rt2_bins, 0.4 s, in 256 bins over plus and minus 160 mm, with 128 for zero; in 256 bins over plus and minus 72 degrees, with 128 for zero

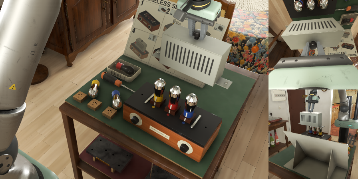R 651 -180 366, 34 -1 -94, 6 100 1, 25. Camera -85 -407 794, 64 38 -67, 54 -84 3

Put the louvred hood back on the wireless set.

0 71 131 112 128 128 128 254
